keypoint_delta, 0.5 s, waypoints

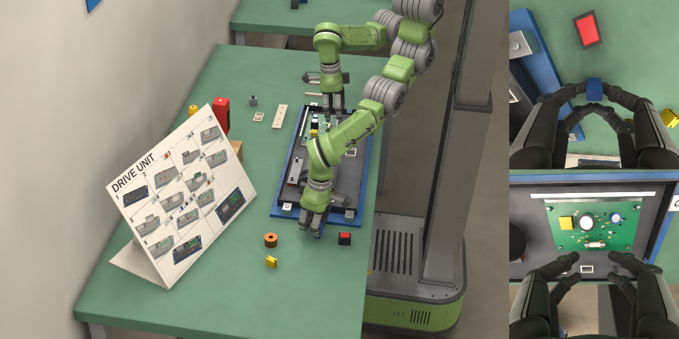R 230 1148 1789, 14 99 -3, 19 1 98, 41, tips 19 -28 147, 18 29 147, -18 29 146, -18 -29 146. L 133 1218 1340, -7 100 3, -43 0 -90, 13, tips 18 14 145, 18 -14 146, -18 -5 145, -18 4 145. Base. Camera 1246, -1 61 79, 100 2 0

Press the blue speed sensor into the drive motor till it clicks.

R500500500501500505499500496t500499500i500500500m500499500r500501500 L508453510505499505487499485t500467479i500545467m500541464r500458464 B500500500
